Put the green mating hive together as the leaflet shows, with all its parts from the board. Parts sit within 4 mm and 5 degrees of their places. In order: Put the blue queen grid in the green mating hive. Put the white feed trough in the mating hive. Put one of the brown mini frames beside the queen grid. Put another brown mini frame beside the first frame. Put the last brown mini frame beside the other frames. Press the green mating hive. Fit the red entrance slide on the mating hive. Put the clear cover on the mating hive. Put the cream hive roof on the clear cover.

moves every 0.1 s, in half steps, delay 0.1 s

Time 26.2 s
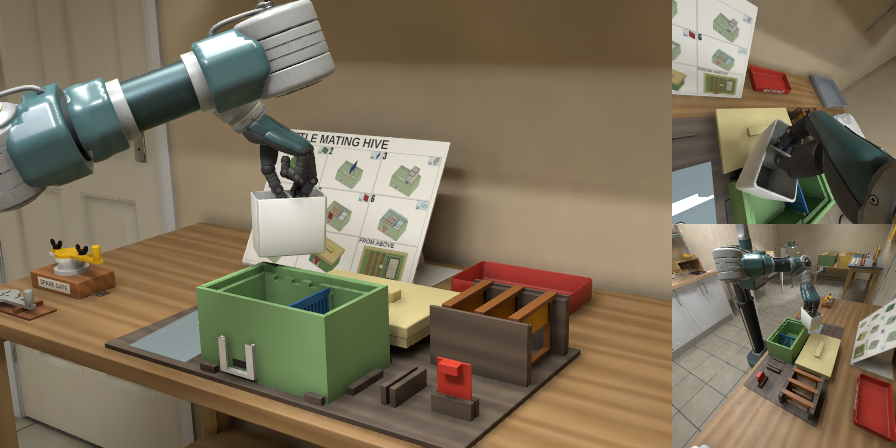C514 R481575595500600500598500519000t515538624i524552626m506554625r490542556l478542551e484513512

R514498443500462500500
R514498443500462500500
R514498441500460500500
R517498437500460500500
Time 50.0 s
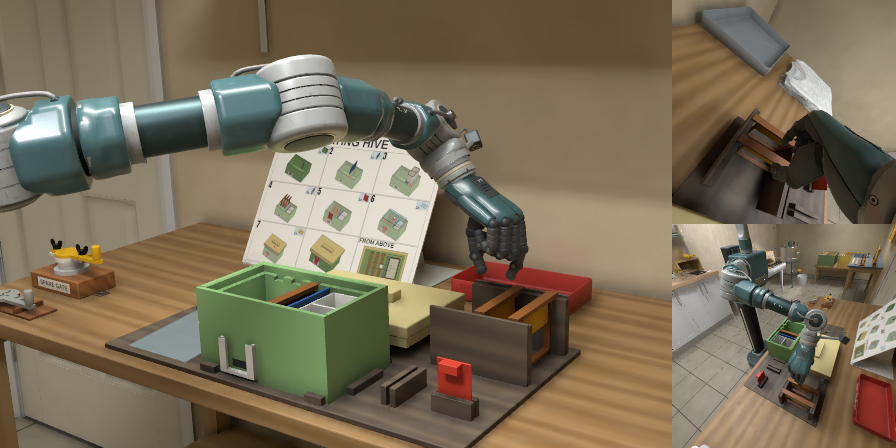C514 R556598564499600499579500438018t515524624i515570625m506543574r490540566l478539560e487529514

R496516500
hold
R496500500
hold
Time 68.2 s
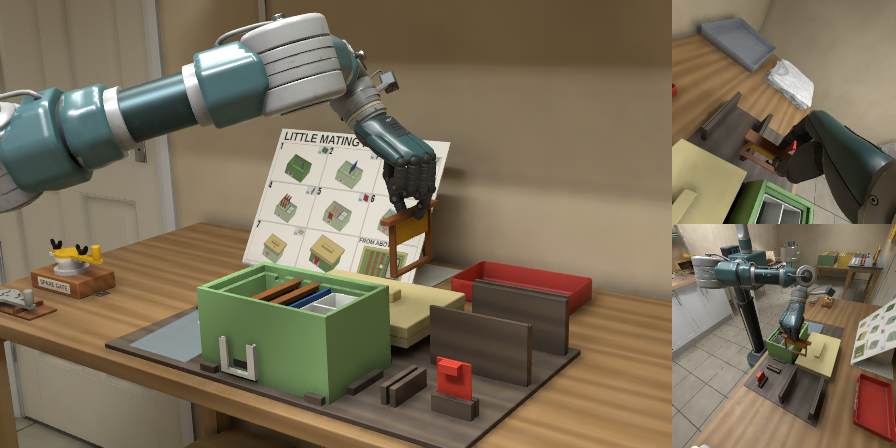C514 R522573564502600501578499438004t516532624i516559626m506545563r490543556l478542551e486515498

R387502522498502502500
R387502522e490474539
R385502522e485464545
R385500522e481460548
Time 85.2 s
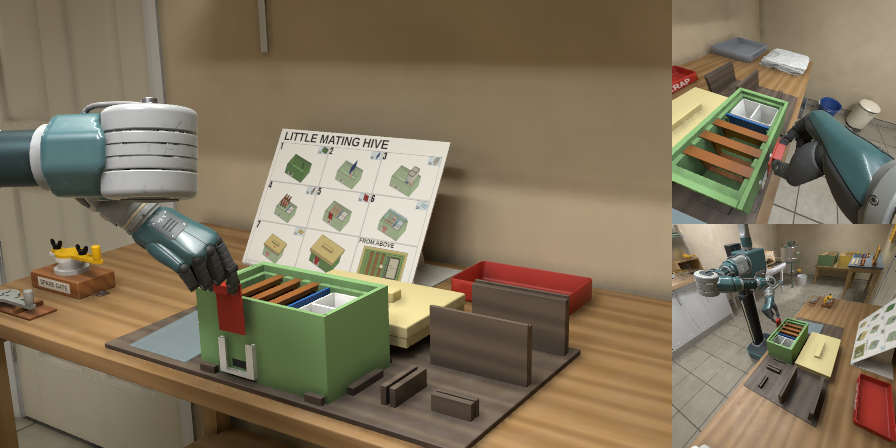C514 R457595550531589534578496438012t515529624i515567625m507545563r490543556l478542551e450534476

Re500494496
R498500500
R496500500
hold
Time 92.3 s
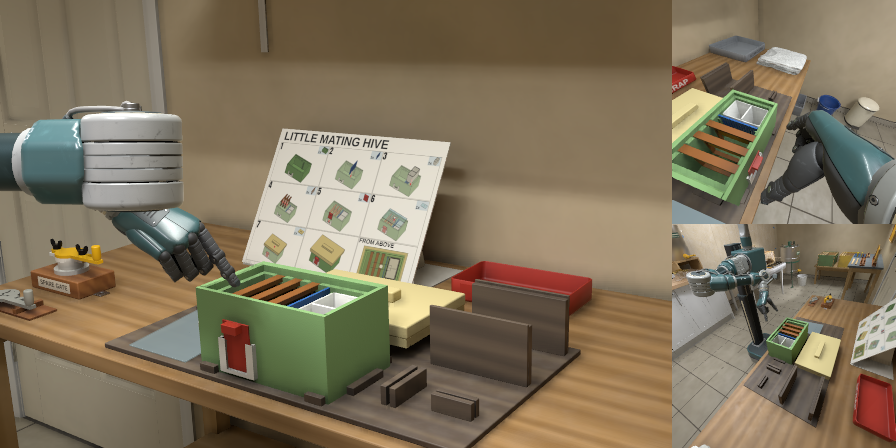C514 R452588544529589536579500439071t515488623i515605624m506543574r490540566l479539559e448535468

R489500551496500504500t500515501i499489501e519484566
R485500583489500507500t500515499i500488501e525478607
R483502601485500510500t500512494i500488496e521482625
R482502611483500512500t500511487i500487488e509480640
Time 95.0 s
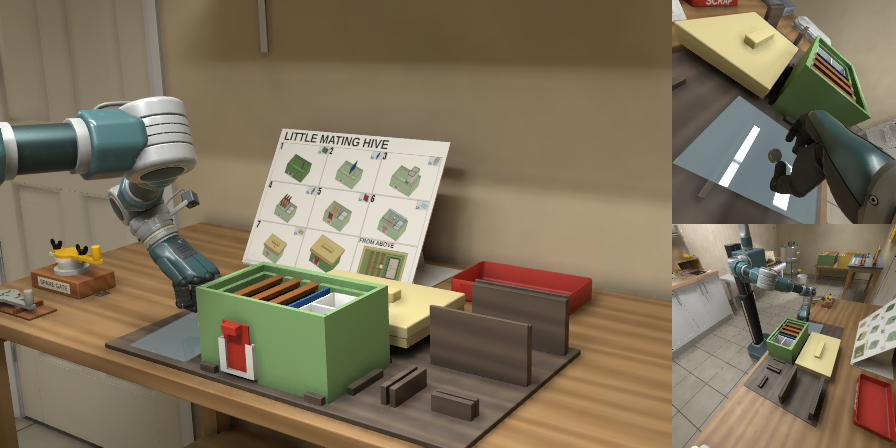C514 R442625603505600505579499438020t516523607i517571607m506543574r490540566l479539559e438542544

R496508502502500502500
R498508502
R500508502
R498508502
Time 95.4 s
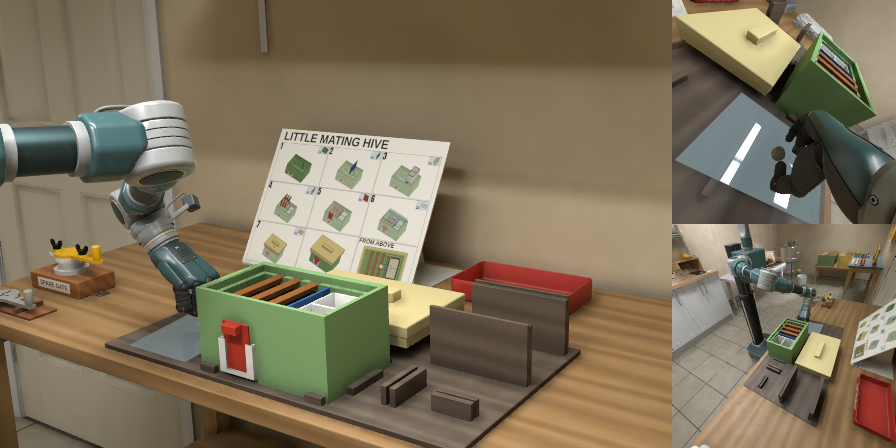C514 R442627603504600505579500438020t516523607i517571607m506543574r490540566l479539559e438543545

R498508500
R498510500
R498508500
R496508500
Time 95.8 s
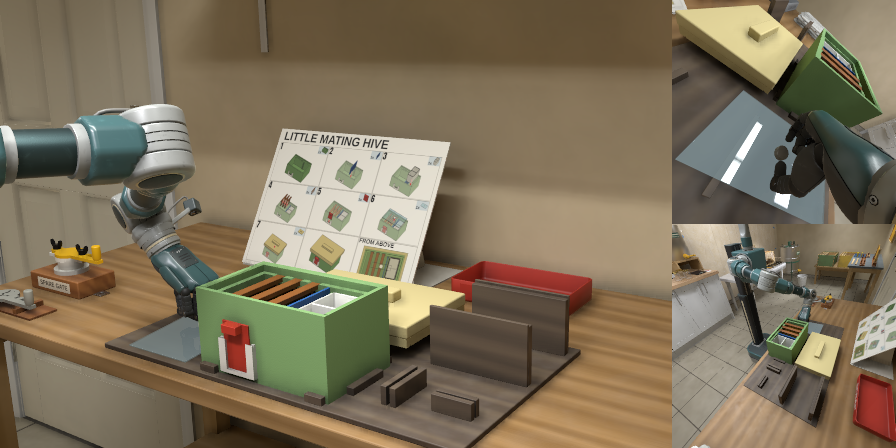C514 R442629604504600505579500438020t516523607i517571607m506543574r490540566l479539559e438544545

R498506500
R498506500
R498504500
R498504500
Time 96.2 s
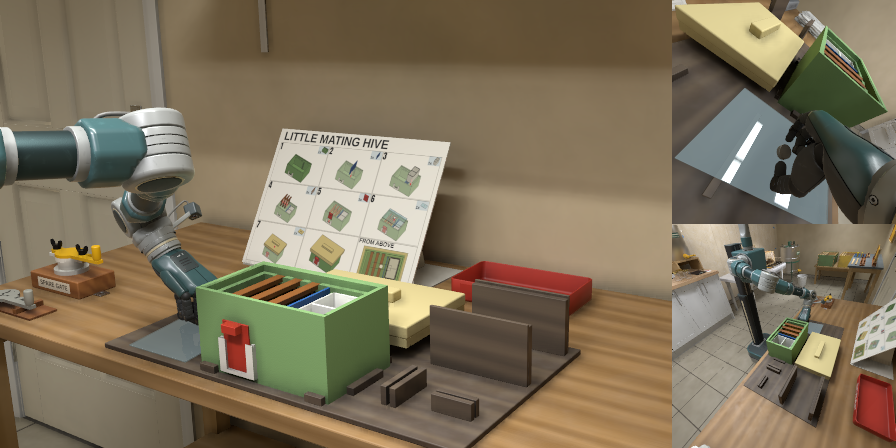C514 R442630604504600505579500438020t516523607i517571607m506543574r490540566l479539559e437546545

R498498500
Ri500500501
hold
hold
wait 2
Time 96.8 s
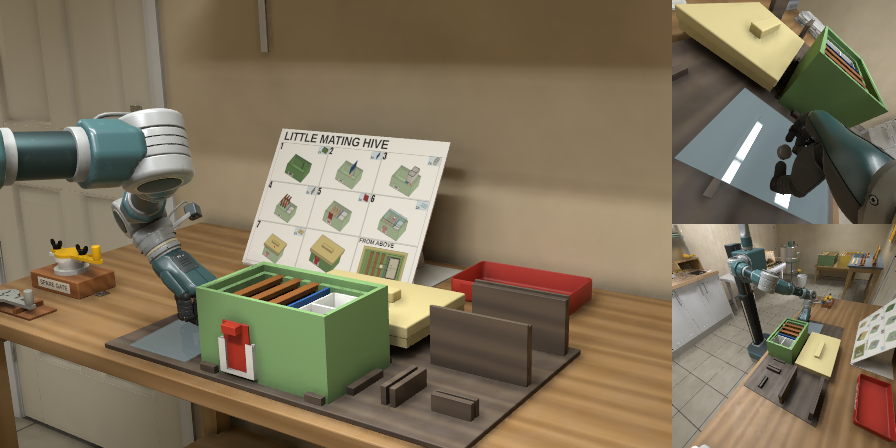C514 R442630604504600505579500438020t516523607i517571608m506543574r490540566l479539559e437546545

Rt501503500i500497500
Rt500502499i500498499
Rt501505498i501495498m500500498r500500498l500501498
Rt501507498i501493498m501500497r500500497l501500497
Rt501505499i501495499m501500497l501501497
Rt500498501i500500501m500500502r500500502l500500502
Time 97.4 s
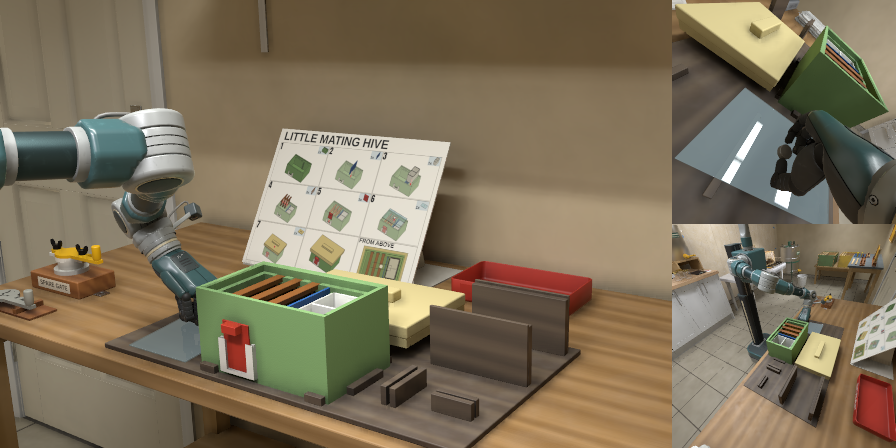C514 R442630604504600505579500438012t517528605i518566606m506543572r490540564l479539558e437546545

hold
Rt500499500i500498500m500500502r500500501l500500502
Rt500504499i500495499m500500497r500500497l500500498
Rt500501501i500499501m500500501r500500501l500499500
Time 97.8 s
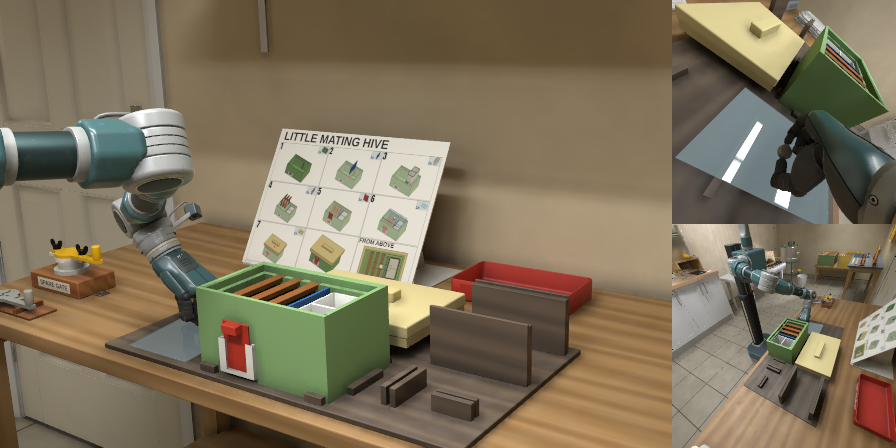C514 R442630604504600505579500438013t517527606i518565607m506543574r490540566l479539559e437546545

Rt500504501i500496501r500500501
Rt500501500i500499500m500500502
Rt500503498i500497498m500501498r500501498l501501498
Rt501504498i501496498m500500497r500500497
Rt501506498i501494498m500500497l501501497
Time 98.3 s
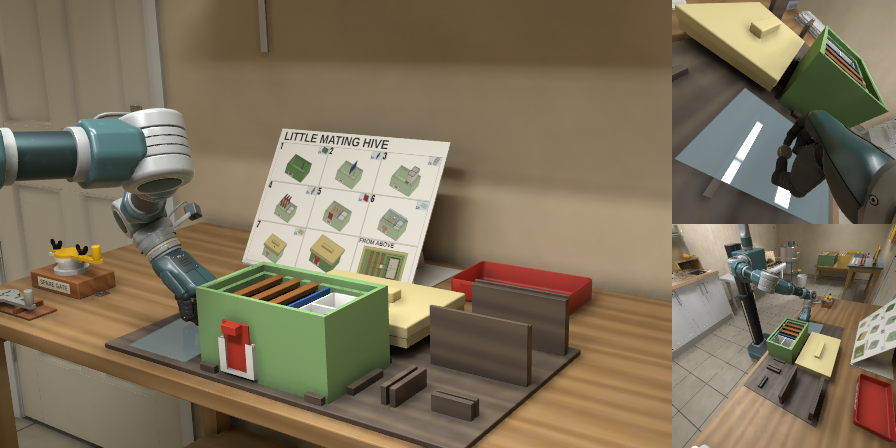C514 R442630604504600505579500438008t517530606i518563607m506544572r490541565l479539558e437546545

Rm500500497r500500497l501500498
Rt500502499i500496499m500500497r500500497l500500498
Rm500500497l500500498
Rm500500497r499500497l500500498
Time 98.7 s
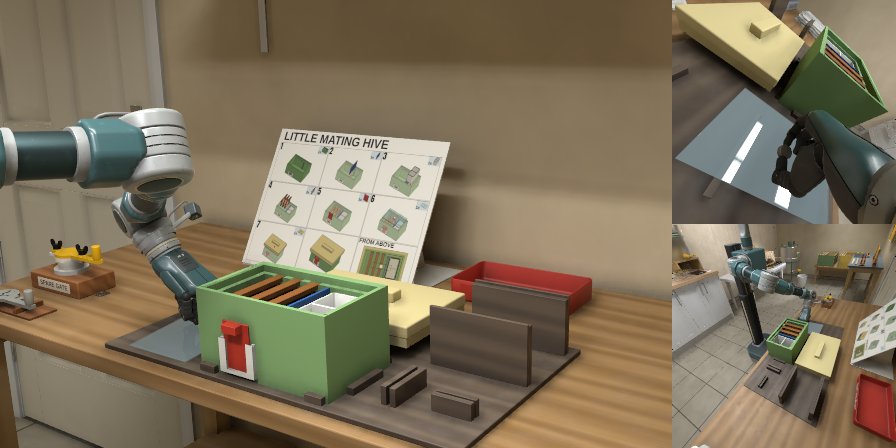C514 R442630604504600505579500438008t518530606i518563608m506543569r491540561l479540555e437546545

Ri501496498m500500497l500501498
hold
Rm500501499r500501499
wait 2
R498480498
R498456500
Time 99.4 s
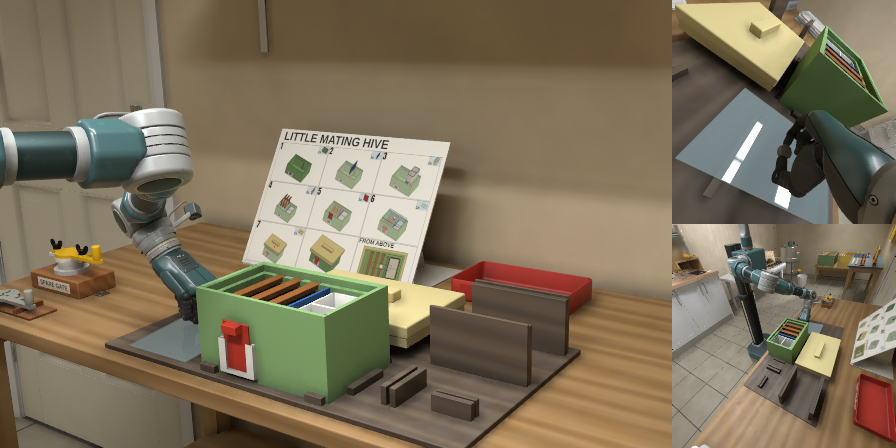C514 R442630604504600505579500438008t518530606i518563608m506544565r490541558l478541553e437546545

R498424500
R496404500
R498390500498498498500t500503499i501495498r500501499e507438489
R500388500498494498500t500504498m500500499l500501499e505436488
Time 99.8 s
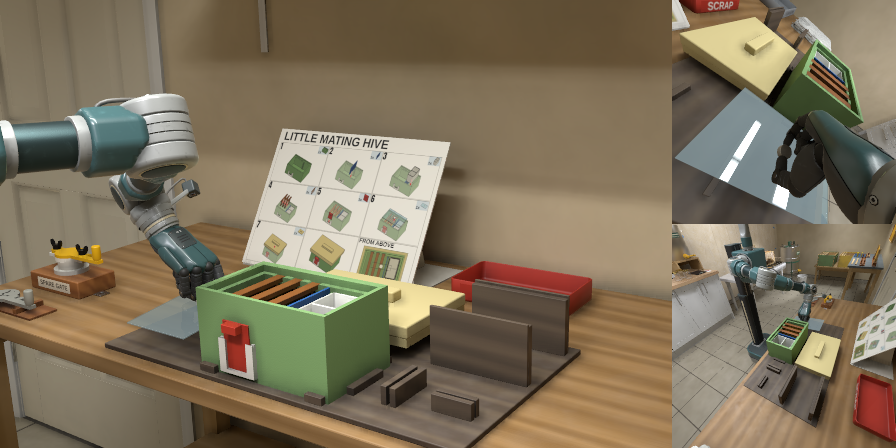C514 R442618604504600505579500438008t518530606i518563608m506544565r490541558l478541553e439539543

R505404494498482500500t500505498i501494497m500500498e511442475
R514424483498470500500i501493497r500501498l500501499
R523454472498462500500t500506497i501492496
R530472467498460500500t500507497m500501499l500500499
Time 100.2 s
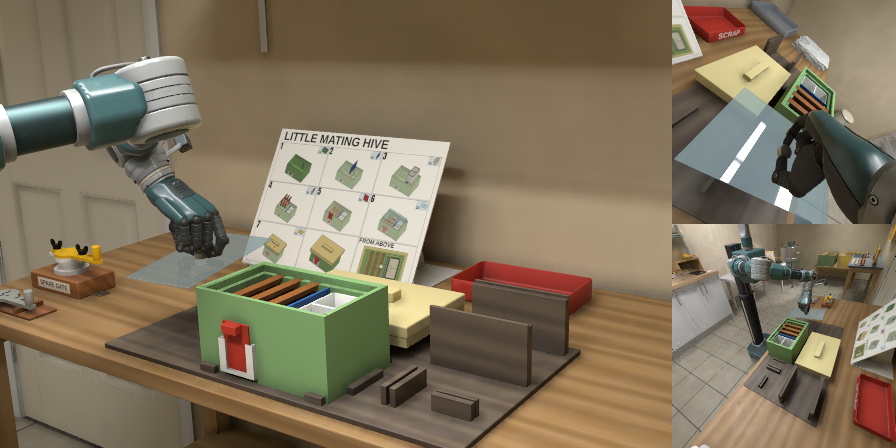C514 R443599603504600505585499448008t518530606i518563608m506544564r490542557l478542552e442527537

R532488465498460500500
R532496467498462500500
R529500469498462500500
R527500469498460500500e517492435
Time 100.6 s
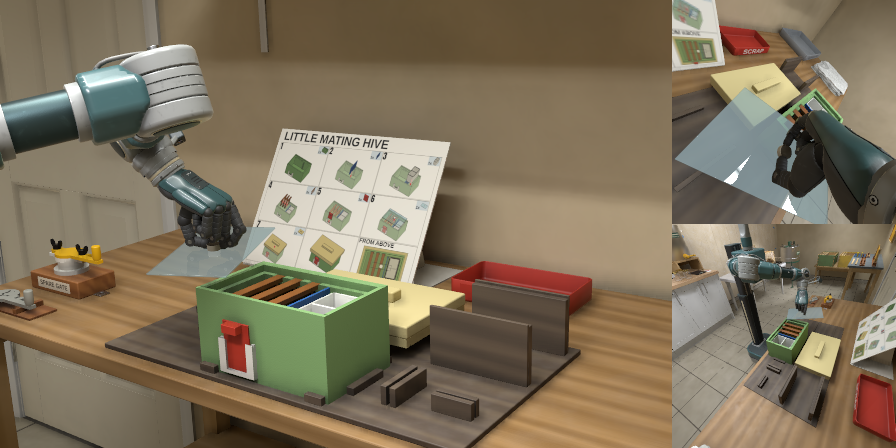C514 R450595596502600504596499473009t517531606i518563608m506545563r490542556l478542551e447524524

R525498468500460500500
R525496470500460498500
R525498470498462498500
R525498472498462500500
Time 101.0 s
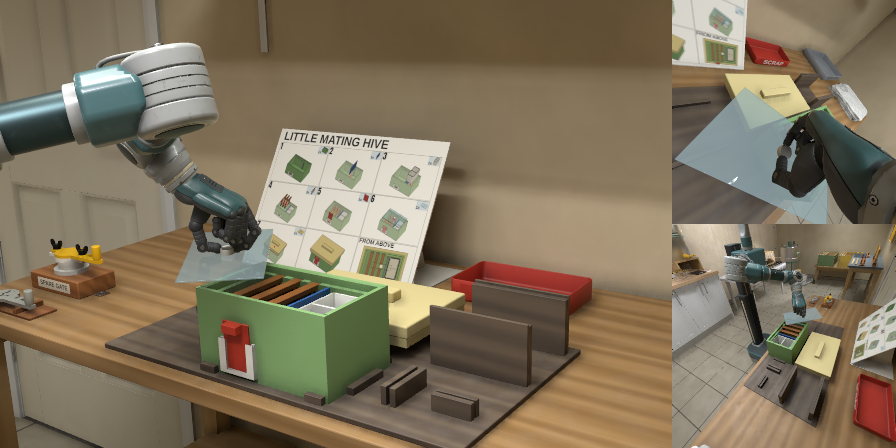C514 R456595590502600504600498501009t517531606i518563608m506545563r490542556l478542551e451523510

R525500470498462500500
R525500470500460500500
R527498471500460500500e500508428
R527496471500460500500e495504429
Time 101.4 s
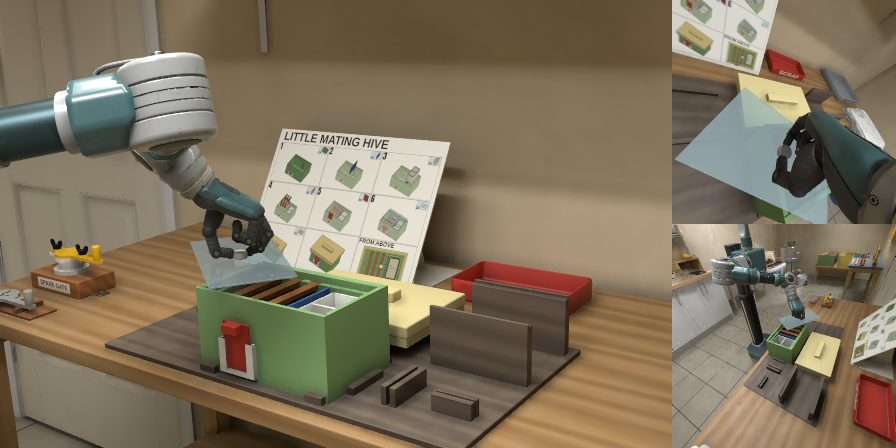C514 R462596584501600503596498528009t517531606i518563608m506545563r490542556l478542551e452525496

R527498469498460500500
R528500467498462500500
R532498465498462500500
R534498463498460500500
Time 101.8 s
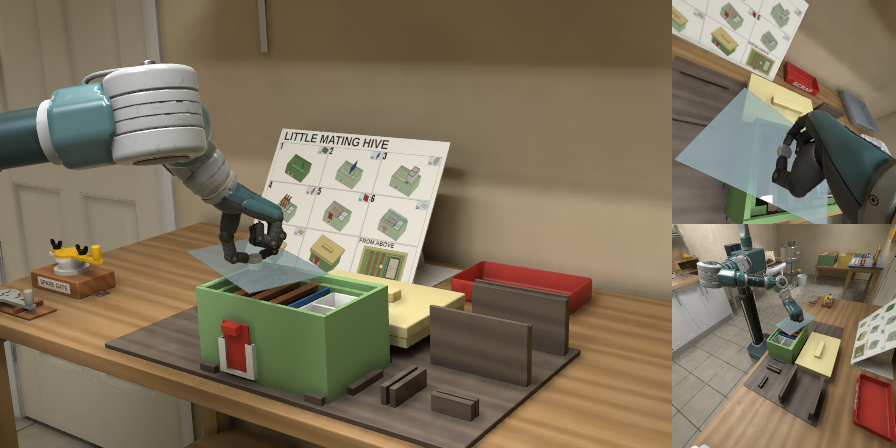C514 R469596577500600502585499553009t517531606i518563608m506545563r490542556l478542551e451526482

R538498460498460498500
R541500458500462498500
R538504460500472500500
R532508467500482500500
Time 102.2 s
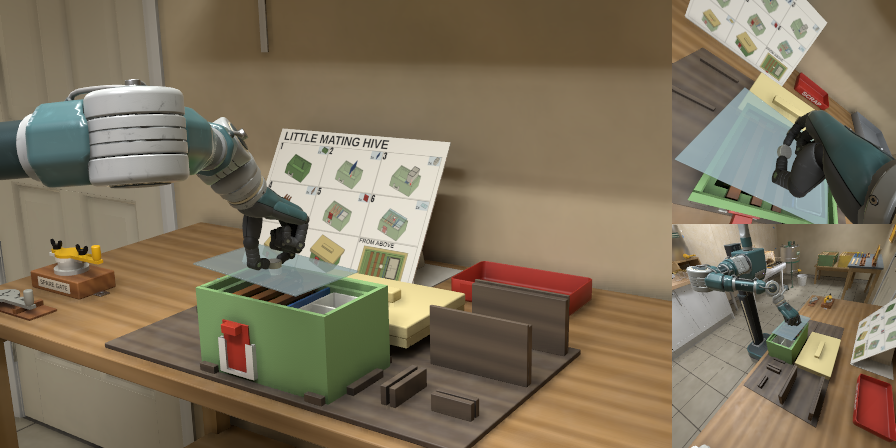C514 R477596570500600501568499574009t517531606i518563608m506545563r490542556l478542551e448530470

R516508480
R503508492
R496506500
R496504500
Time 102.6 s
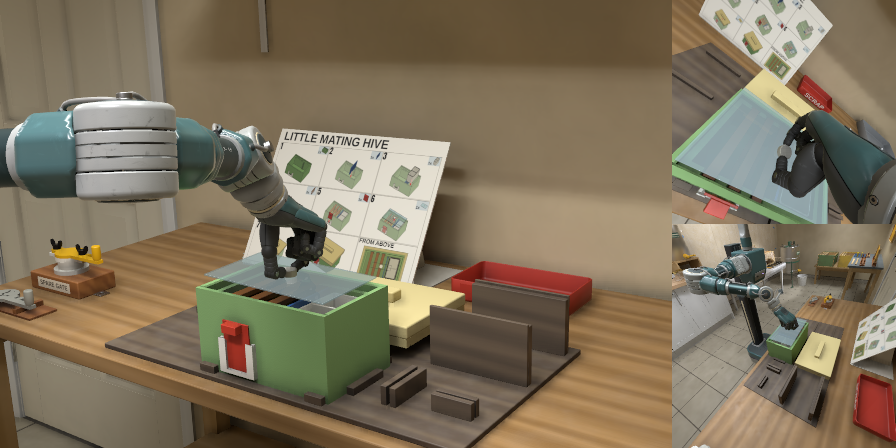C514 R481597565500600501562499579009t517531606i518563608m506545563r490542556l478542551e447532466

R498502500
hold
hold
hold
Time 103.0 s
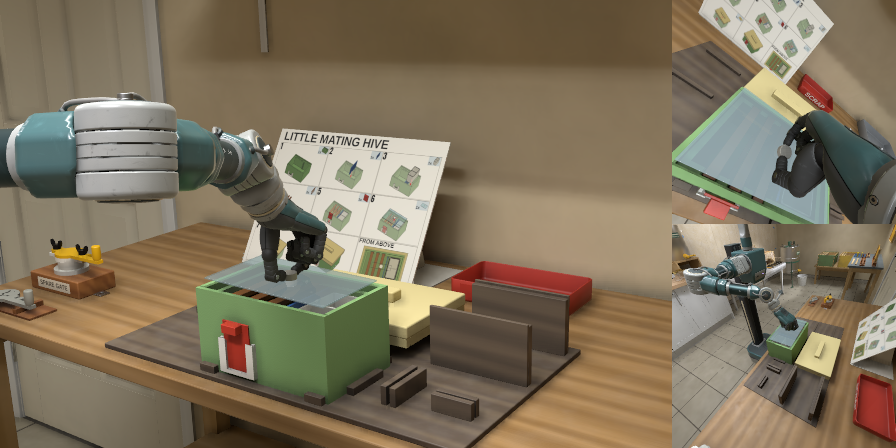C514 R481599565500600501562499579009t517531607i518563608m506545563r490542556l478542551e447532466

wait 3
R496496500
hold
hold
R496498500
hold
R496500500498500500500
R498500498496502500500
R498504496
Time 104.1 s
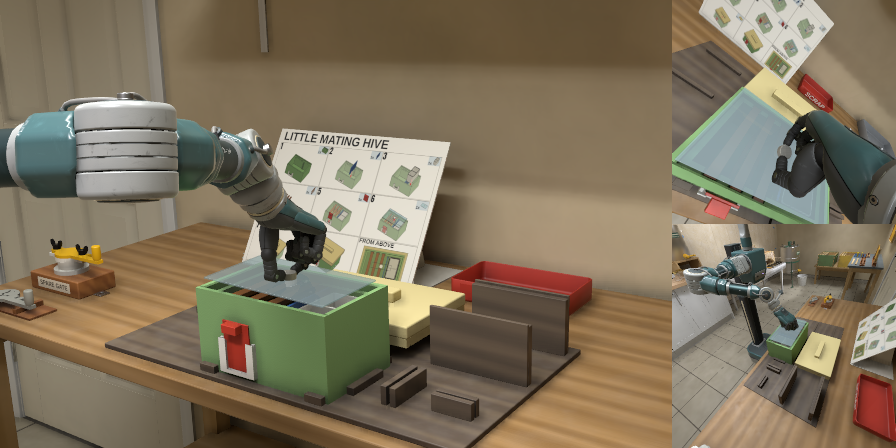C514 R481598565500600500562500579009t517531607i518563608m506545563r490542556l478542551e447532466

R498506496
R498508498
R498508500
R496510500
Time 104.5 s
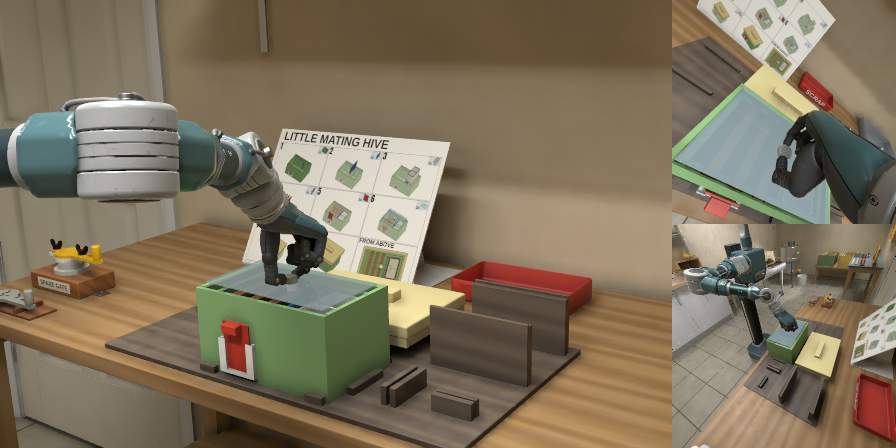C514 R482600564500600499562501578009t517531606i518563608m506545563r490542556l478542551e447532466

R496510500
R496510500
R498510500
R498510500
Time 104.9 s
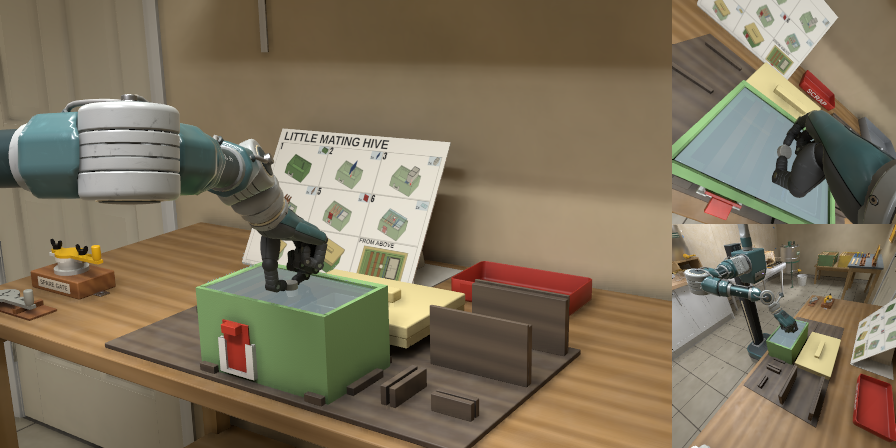C514 R482602564500600499562501578009t517531606i518563608m506545563r490542556l478542551e447532467

R496508500
R496506500
hold
hold
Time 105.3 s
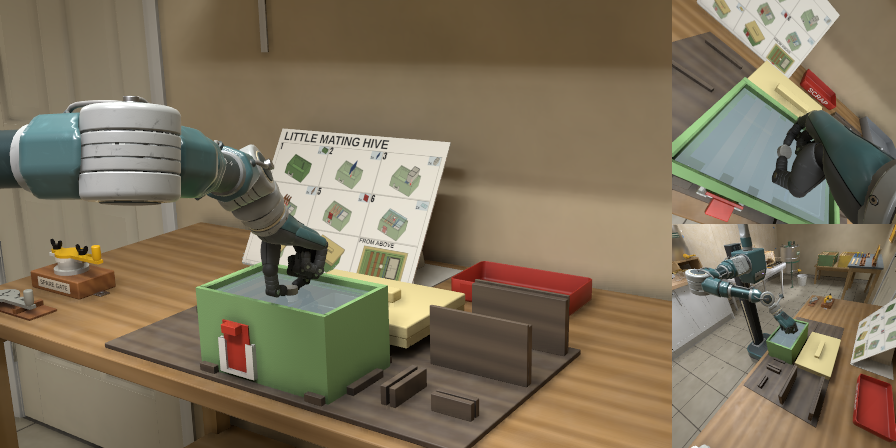C514 R482604564500600499562500578009t517531607i518563608m506545563r490542556l478542551e447533467

Rt501503498i501496498
Rt500500501i500499500
Rt500499500i500501500
R498498500t500498500i500502500
R496496500t500497501i500503500
R496492500t500499500i499500500
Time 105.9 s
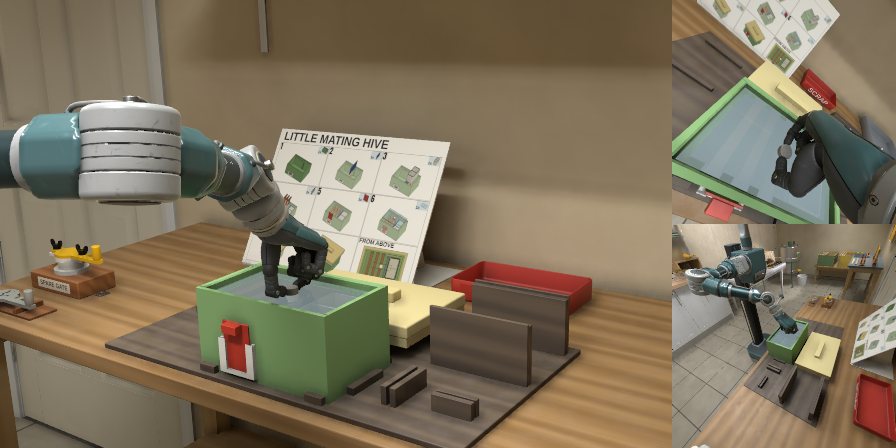C514 R482604564500600499562501578011t518529607i518564608m506545563r490542556l478542551e447533467

Rt499497500i499504500m500499502r500499502l500499501
Rm500499505r500497503
Rm500500506r500498506l501498505
Rm500500506l501499504
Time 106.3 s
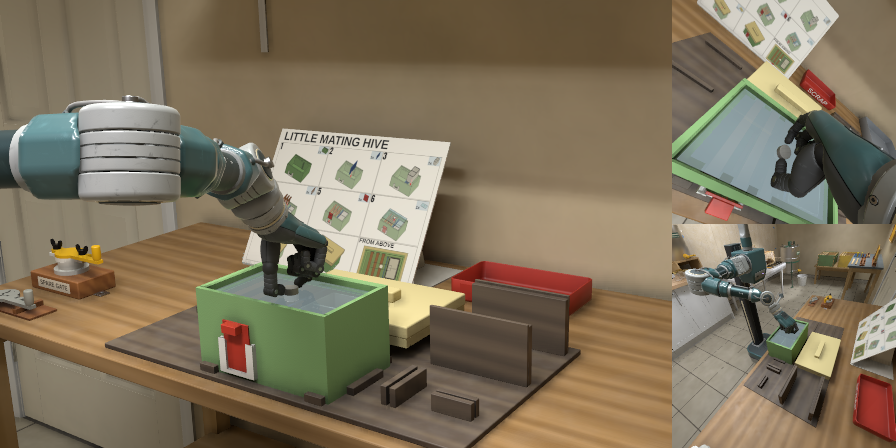C514 R481603564500600499562501578015t517526607i517568608m506544566r490540558l478541552e447533467

Rm500500506
Rm500499505r500500502l501499503
Rr500500502
Rr500500502l500499503
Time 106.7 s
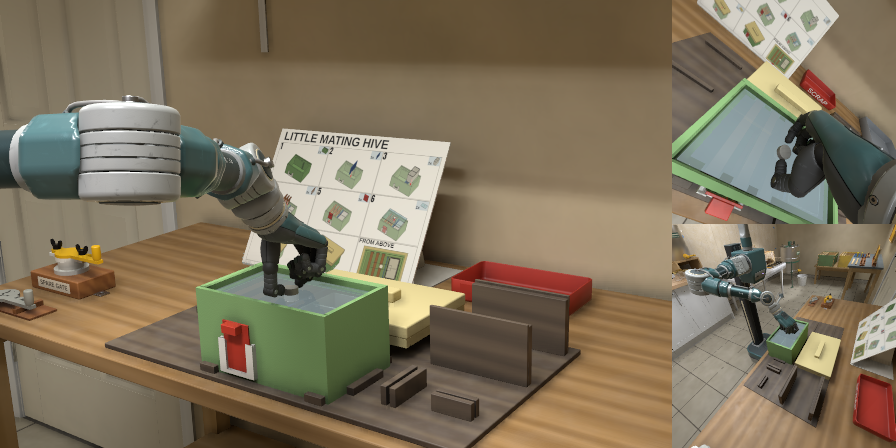C514 R481603564500600499562501578016t517525607i517569608m506544573r490540563l479539557e447533467

Rr500500502
R498490500r500500502
R498474500l500501501
R496454502
R496440502500500498500
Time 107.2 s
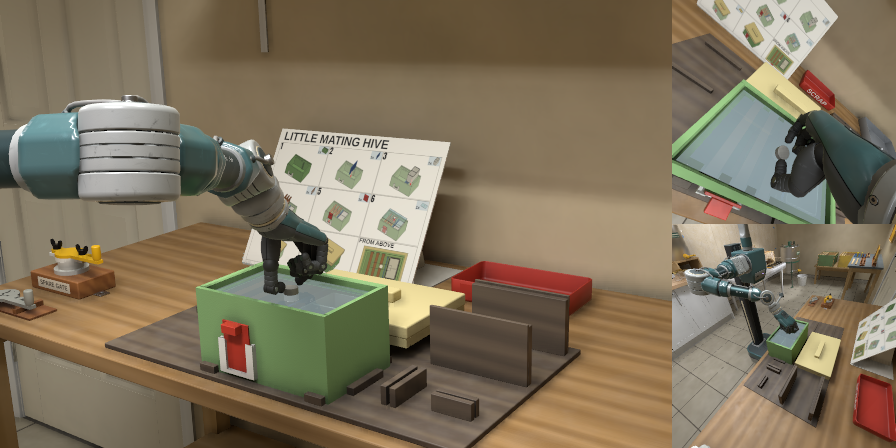C514 R482601564500600499562501578016t517525607i517569608m506544574r490540566l478539559e447532467

R496436500
R498444500
R498460500
R498478500
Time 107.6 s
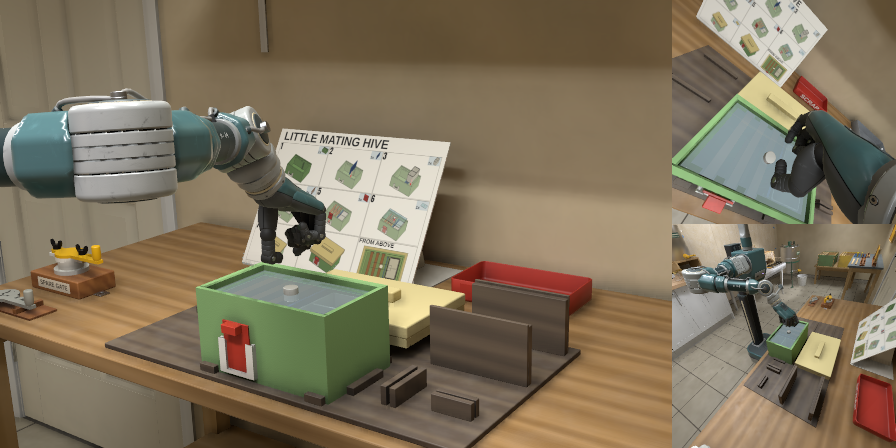C514 R481589564501600499562500578016t517525607i517569608m506544574r490540566l478539560e446531465

hold
hold
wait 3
Rt501498504i500504506m500500505
Rt501488513i500515515m499502521
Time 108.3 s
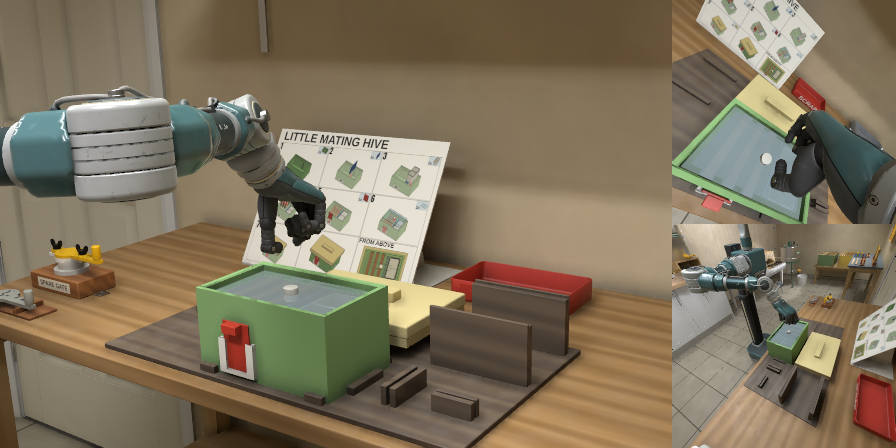C514 R481587564501600499562500578016t517525607i517569608m506544574r490540566l478539560e446531465

Rt500475517i504528516m498523542
Rt499468512i506530509m500555544
Rt499476504i505518503m501553529
Rt498487499i504506500m502537509
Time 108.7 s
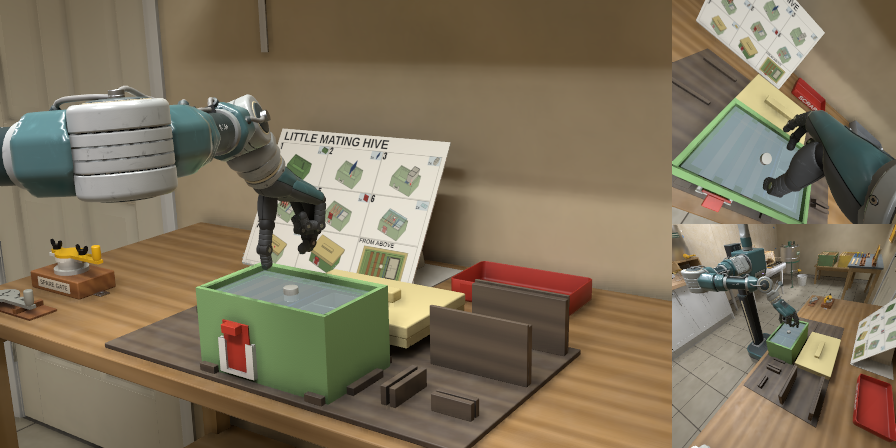C514 R481587564501600499562500578078t517497625i521601625m505578623r490540566l478539560e446531465

Rt499494498i502503499m501518500
Rt499497499
R498498502t500504501i501500500m500499499
R506500515t500511501i500494500m500490500
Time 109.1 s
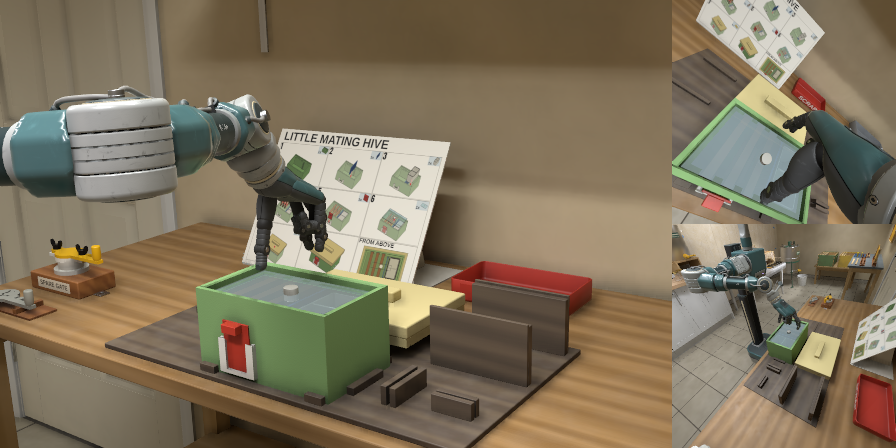C514 R481587564501600499562500578096t515488623i523603625m506606625r490540566l478539560e446531465

R521502530t500516501i500489500m500488500
R537504552t499513500m500488500
R549504567t499511500i500490500m500488500
R558504578t500513500i500488500m500488500e520482593
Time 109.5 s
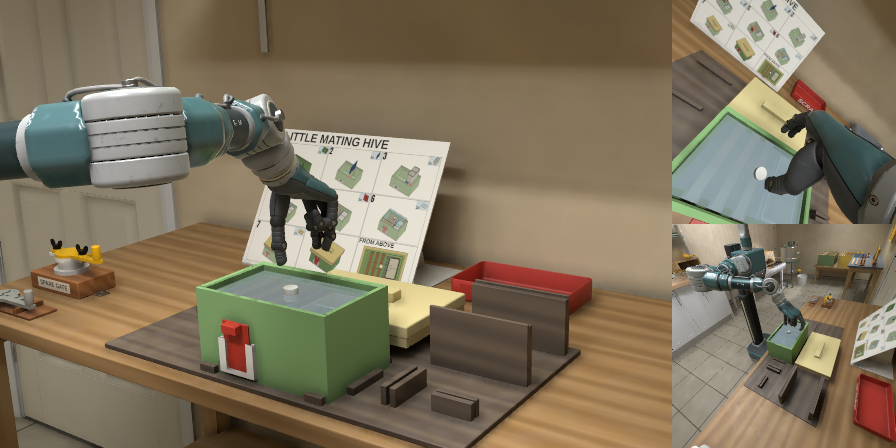C514 R487588572501600499562501578072t515504624i524592625m506591625r490540566l478539560e448529471

R562504583t500513500i500488500m500488500e517488602
R561504585500498498500t500505500i500490500m500493500e511494606
R560510583t500503500i500495500m500495500
R556526576t500498500i500499500m500499500
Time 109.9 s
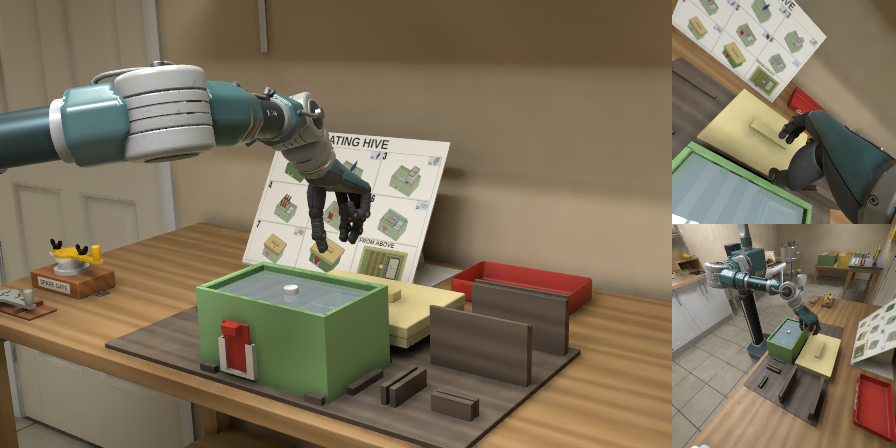C514 R500589589501600499562501579047t515516624i524578626m506579625r490540566l478539560e452527491

R551548566502500498500t500504499i500498499m500497499r500500499l501500499
R535566546t500502500i500498500m500498500r499500500l501500500
R520570524t500504500i500497500m500498500
R505560509t500500501i500499500r500500501
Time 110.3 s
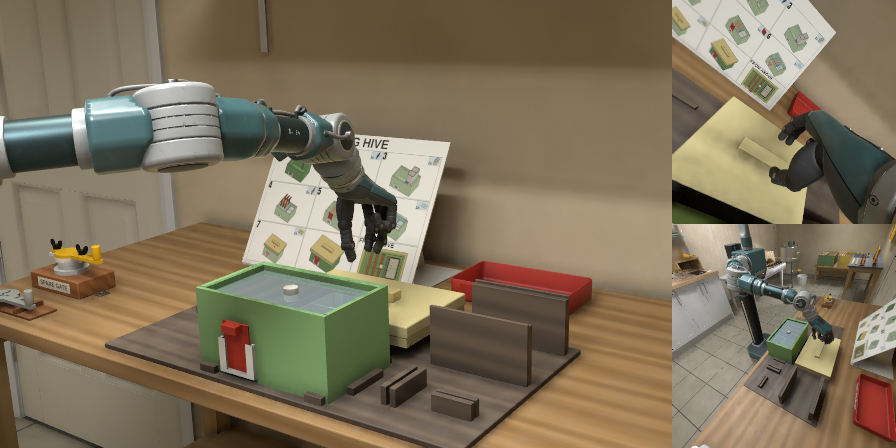C514 R509600601501600499561500579043t515518624i523576625m506576625r490540565l479539559e452533511

R500544500
R496524500t500499500e499514512
R496512498500500500500e497504508
hold
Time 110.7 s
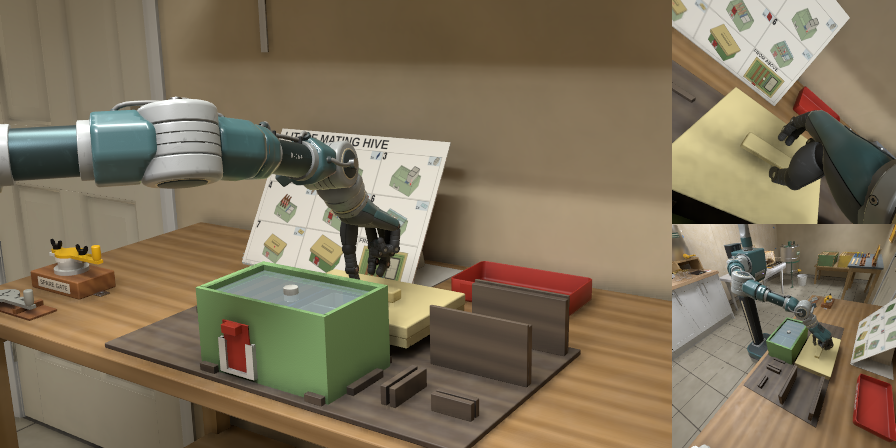C514 R510608601501600499561500579042t515518625i523575625m506575625r490540566l479539560e451538514

hold
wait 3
R496500500
R496504498
R494508497
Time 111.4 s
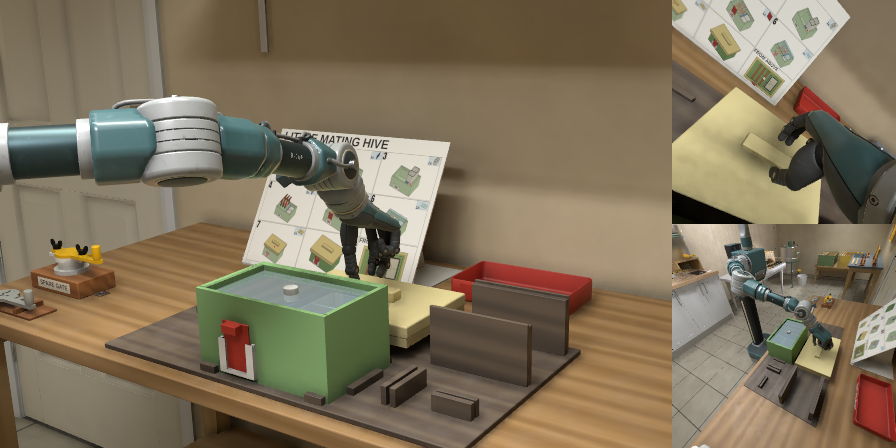C514 R510608601501600499561500579042t515518624i523575625m506575625r490540566l479539560e451538515

R494508497
R494508499500502498500
R496508500
R496508500
